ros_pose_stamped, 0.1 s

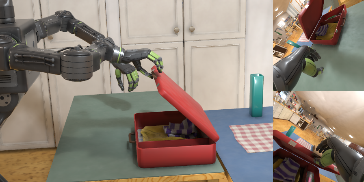R 567 -78 294, 59 1 -81, 81 -1 59, 23, tips 15 27 124, 21 66 125, 4 65 125, -13 67 122, -27 69 109. L 457 256 145, 8 -1 -100, -75 66 -6, 30, tips 15 -24 124, 21 -69 125, 4 -70 125, -12 -70 122, -28 -72 109. Base. Camera 456 -1635 672, 2 96 -28, 100 -4 -5
right_pose: {position: {x: 0.5666, y: -0.0778, z: 0.2939}, orientation: {x: 0.673, y: 0.671, z: 0.224, w: 0.217}}
right_gripper: {position: 0.0233}
right_thumb: {thumb_x: 0.0149, thumb_y: 0.0275, thumb_z: 0.1243}
right_index: {index_x: 0.0210, index_y: 0.0662, index_z: 0.1254}
right_middle: {middle_x: 0.0039, middle_y: 0.0654, middle_z: 0.1251}
right_ring: {ring_x: -0.0125, ring_y: 0.0665, ring_z: 0.1215}
right_little: {little_x: -0.0273, little_y: 0.0686, little_z: 0.1094}
left_pose: {position: {x: 0.4570, y: 0.2560, z: 0.1446}, orientation: {x: -0.410, y: 0.911, z: -0.019, w: 0.034}}
left_gripper: {position: 0.0302}
left_thumb: {thumb_x: 0.0151, thumb_y: -0.0242, thumb_z: 0.1242}
left_index: {index_x: 0.0209, index_y: -0.0692, index_z: 0.1253}
left_middle: {middle_x: 0.0038, middle_y: -0.0696, middle_z: 0.1252}
left_ring: {ring_x: -0.0124, ring_y: -0.0699, ring_z: 0.1216}
left_little: {little_x: -0.0278, little_y: -0.0717, little_z: 0.1093}
base: {forward: 0.0000, left: 0.0000, turn_left: 0.000}

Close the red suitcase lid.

right_pose: {position: {x: 0.5559, y: -0.0780, z: 0.2840}, orientation: {x: 0.670, y: 0.670, z: 0.226, w: 0.224}}
right_gripper: {position: 0.0225}
right_thumb: {thumb_x: 0.0149, thumb_y: 0.0276, thumb_z: 0.1241}
right_index: {index_x: 0.0210, index_y: 0.0663, index_z: 0.1253}
right_middle: {middle_x: 0.0039, middle_y: 0.0647, middle_z: 0.1250}
right_ring: {ring_x: -0.0123, ring_y: 0.0667, ring_z: 0.1207}
right_little: {little_x: -0.0271, little_y: 0.0692, little_z: 0.1087}
left_pose: {position: {x: 0.4568, y: 0.2563, z: 0.1446}, orientation: {x: -0.410, y: 0.911, z: -0.019, w: 0.033}}
left_gripper: {position: 0.0305}
left_thumb: {thumb_x: 0.0151, thumb_y: -0.0243, thumb_z: 0.1242}
left_index: {index_x: 0.0208, index_y: -0.0699, index_z: 0.1254}
left_middle: {middle_x: 0.0038, middle_y: -0.0699, middle_z: 0.1257}
left_ring: {ring_x: -0.0120, ring_y: -0.0695, ring_z: 0.1212}
left_little: {little_x: -0.0270, little_y: -0.0721, little_z: 0.1089}
base: {forward: -0.0002, left: 0.0000, turn_left: 0.000}
